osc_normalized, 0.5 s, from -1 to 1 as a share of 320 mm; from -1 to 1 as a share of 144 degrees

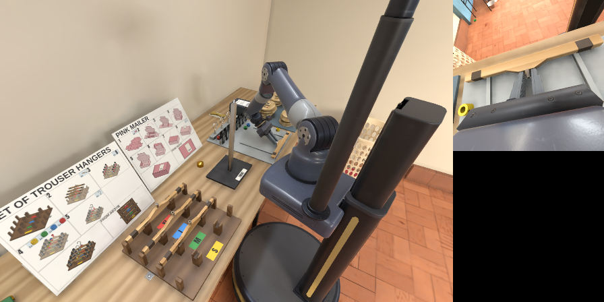R 379 -286 27, -74 -20 -64, -27 96 1, 15. Base. Camera -173 708 776, 55 -58 -60, -71 -71 4

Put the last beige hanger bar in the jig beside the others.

[0.000, 0.001, 0.038, 0.000, 0.000, 0.000, 1.00, 0.000, 0.000, 0.000]
